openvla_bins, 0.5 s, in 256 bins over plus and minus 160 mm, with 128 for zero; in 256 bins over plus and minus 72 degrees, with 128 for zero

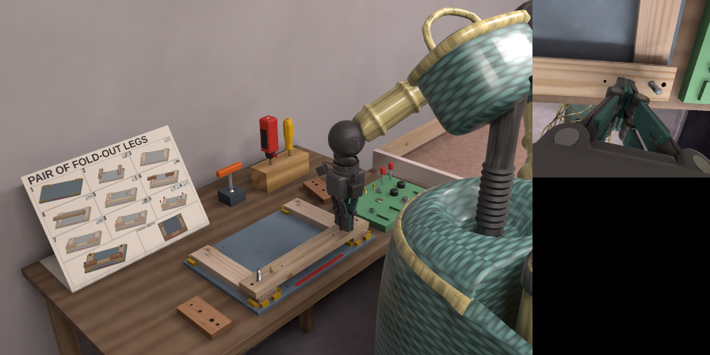R 196 111 1455, 4 87 49, 86 -28 42, 0. Camera 862, -5 -89 -46

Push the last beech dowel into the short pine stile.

127 109 118 128 128 128 32
